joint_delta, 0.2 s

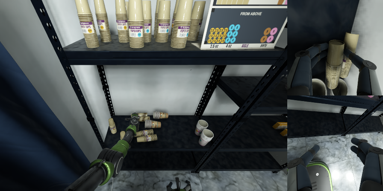R joints -5 -46 127 25 -48 70, 308 -218 594, 59 -32 -74, -10 -94 32, 81, tips 0 -50 145, 12 48 147, -12 48 147. L joints -15 36 36 -92 -17 -82, 813 81 595, 56 3 -83, 83 4 56, 40, tips 0 30 145, 12 -25 146, -12 -28 147. Torso joints 418. Base. Head 0 38. Camera 119 -1 1436, 79 0 -62, 0 -100 0

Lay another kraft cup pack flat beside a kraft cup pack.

R500500500500500500501t500500500i500500500m500500500 L500500500500500500482t500486496i500507497m500510497
